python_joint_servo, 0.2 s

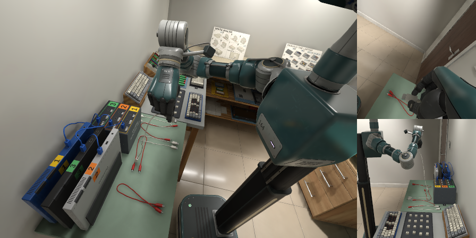R joints 63 42 -40 121 97 -89 -1, 398 -36 385, -13 4 -99, 24 97 1, 2, tips 17 34 124, 18 59 126, 7 45 63, -10 43 56, -22 42 51. Torso joints 793. Base. Camera 440 329 716, -14 -72 -68, -99 4 16
arm.servo_j([1.102, 0.730, -0.706, 2.114, 1.699, -1.553, -0.018])
arm.gripper.move(0.002)
arm.move_thumb(0.017, 0.034, 0.124)
arm.move_index(0.018, 0.059, 0.126)
arm.move_middle(0.007, 0.045, 0.063)
arm.move_ring(-0.010, 0.043, 0.056)
arm.move_little(-0.022, 0.042, 0.051)
torso.move(0.793)
base.move(0.000, 0.000, 0.000)

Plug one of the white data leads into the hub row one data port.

arm.servo_j([1.165, 0.794, -0.634, 2.124, 1.786, -1.618, -0.065])
arm.gripper.move(0.000)
arm.move_thumb(0.020, 0.053, 0.118)
arm.move_index(0.019, 0.041, 0.118)
arm.move_middle(0.006, 0.045, 0.062)
arm.move_ring(-0.010, 0.044, 0.056)
arm.move_little(-0.021, 0.042, 0.052)
